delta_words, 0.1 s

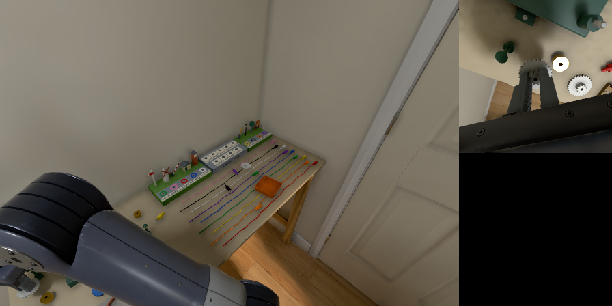R -519 588 200, 0 100 0, 99 0 -11, 13. Base. Camera 1428, 0 62 79, 100 0 0

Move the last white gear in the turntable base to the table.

R left 13 down 29 near 13 tipaway 0 close 13 B500500500
